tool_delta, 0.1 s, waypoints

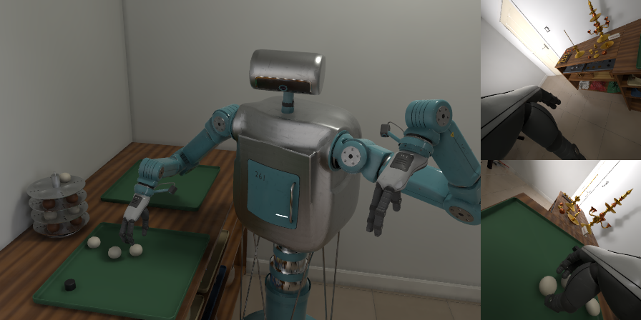R -316 774 1208, 0 100 0, -51 0 -86, 45, tips 15 17 124, 21 77 125, 4 77 125. L 307 439 778, 0 100 0, 65 0 76, 96, tips 15 12 123, 21 -106 124, 4 -106 125. Base. Camera 841, 1 38 92, 100 -2 0

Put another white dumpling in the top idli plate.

R500509536499500500489t500507500i500495500m500495500 L500500500 B500500500
